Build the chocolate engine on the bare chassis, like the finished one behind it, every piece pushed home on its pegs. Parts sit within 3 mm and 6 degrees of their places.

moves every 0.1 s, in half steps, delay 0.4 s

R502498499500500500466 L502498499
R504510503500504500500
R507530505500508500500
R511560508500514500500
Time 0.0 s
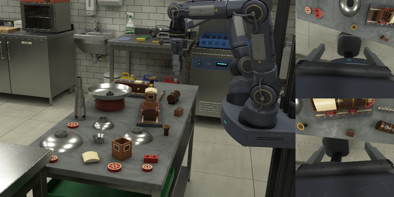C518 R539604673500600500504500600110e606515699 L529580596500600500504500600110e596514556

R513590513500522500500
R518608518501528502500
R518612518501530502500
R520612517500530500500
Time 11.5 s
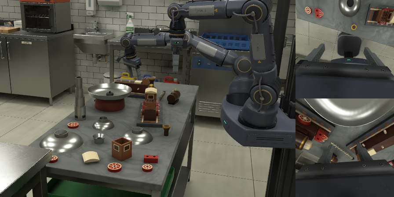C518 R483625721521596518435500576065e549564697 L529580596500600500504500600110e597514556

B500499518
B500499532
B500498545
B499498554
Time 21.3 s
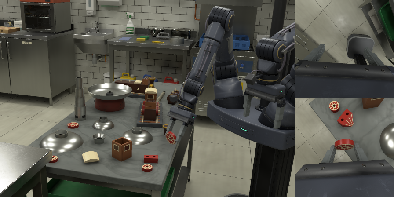C518 R526649567459584466436500577051e577528610 L593600501500600500445500584110e654515543

R492544515498512505500
R499544507
R502528504
R501508502500500500531
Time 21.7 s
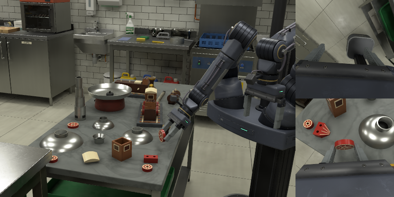C518 R518653579434571476466500594051e596542592 L593600501500600500445500584110e654515543

R501500502
hold
hold
hold
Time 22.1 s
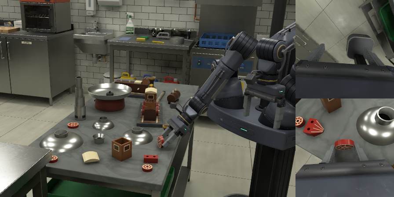C518 R517660580432570478469500595051e597552586 L593600501500600500445500584110e654515543

hold
hold
hold
hold
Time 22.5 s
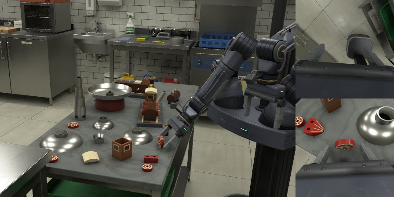C518 R517660580432570478469500595082e597552586 L593600501500600500445500584110e654515543

hold
R501498502501500497500
R501500502504500489500
R502500504506500477500
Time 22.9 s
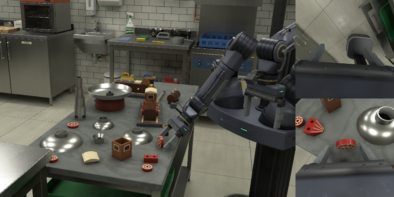C518 R517660580432570478469500595082e597552586 L593600501500600500445500584110e654515543

R504502503511500461500
R505500502515500450500
R504496504514500457500
R503494505511500470460
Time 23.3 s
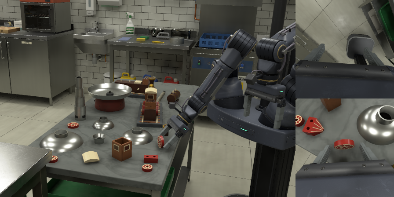C518 R518661580436574480469500595082e595550587 L593600501500600500445500584110e654515543

R504498503505500484460
R501500502501500493460
R501500502
R501498502500500500460
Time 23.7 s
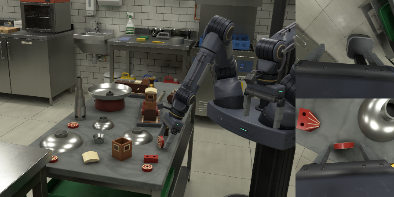C518 R518661580462592488470500595082e575537600 L593600501500600500445500584110e654515543

R501498502500500500460
R501500502500500500490
R501500502498500501490
R501500502498500501490
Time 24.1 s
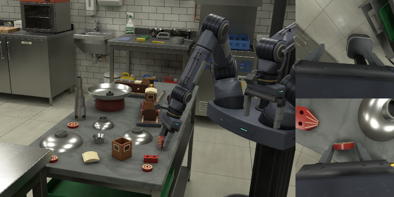C518 R518661580468594490469500595055e570536603 L593600501500600500445500584110e654515543

R501500502500500500490
hold
hold
hold
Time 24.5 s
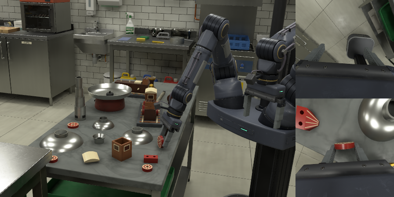C518 R519661580467594489469500595051e570536603 L593600501500600500445500584110e654515543

hold
hold
hold
L502496504
L503496505
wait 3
R502480504
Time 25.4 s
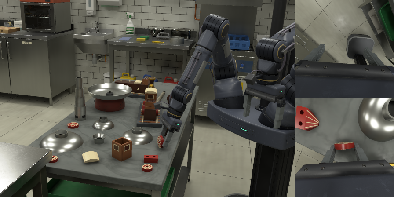C518 R519661580467594490469500595051e570536603 L593600501500600500445500584110e654515543

R500456509500504500500
R493432530500512500500
R487420554500522500500
R484410571500530500500
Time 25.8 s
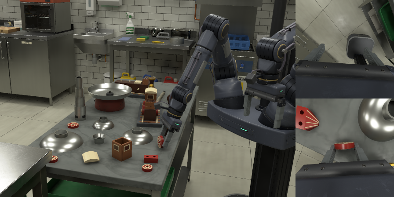C518 R519660580467594490469500595051e570536603 L593600501500600500445500584110e654515543

R483404576500534500500
R482404579500534500500
R483404581501534502500
R483404581503536501500
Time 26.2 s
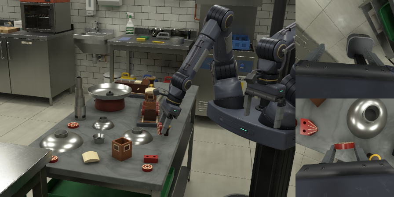C518 R517645588467594493481500598051e575527611 L593600501500600500445500584110e654515543

R483406582503536501500
R481414590501536502500
R479424600500538500500
R476438608502538499500e513490529
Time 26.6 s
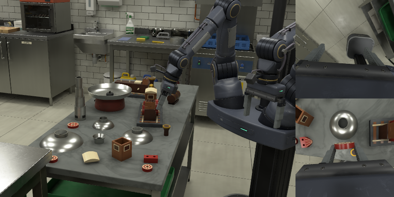C518 R513624605466594502506501600051e585517625 L593600501500600500445500584110e654515543

R474452616503538501500
R473470619501536502500
R473480624501536502500
R475488627503536501500
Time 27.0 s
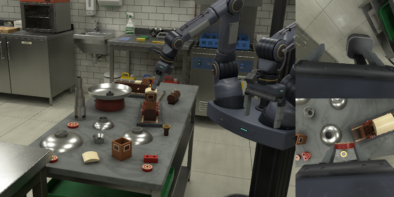C518 R509607625468594511533501594051e592512637 L593600501500600500445500584110e654515543

R476492624503536501500
R475492623501534502500
R476492624500534500500
R477494624500534500500
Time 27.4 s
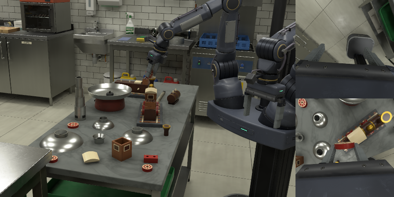C518 R503601650472594519558500582051e590511642 L593600501500600500445500584110e654515543

R476498624501536502500
R477508622501536502500
R477522615500536500500
R478540612500538500500
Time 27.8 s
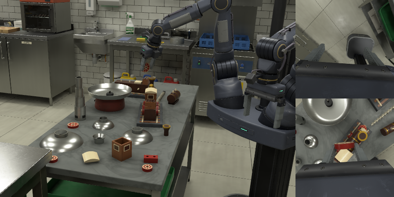C518 R498600677478594526577500564051e582511646 L593600501500600500445500584110e654515543

R481558604503536501500
R484574591501536502500
R485586581501534502500
R486592579501534502500
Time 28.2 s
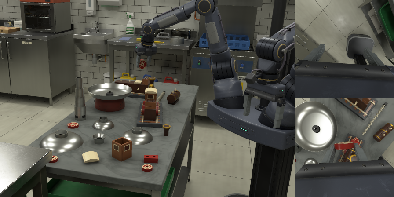C518 R493603703487594531591500541051e567515652 L593600501500600500445500584110e654515543

R487596576500534500500
R488598573500534500500
R488596569501534502500
R488594569501532502500
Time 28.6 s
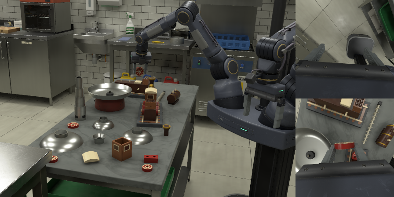C518 R489620723495594534599500515051e546526655 L593600501500600500445500584110e654515543

R490586564499528503500
R495568547499518503500
R499544530501510502500
R502522513
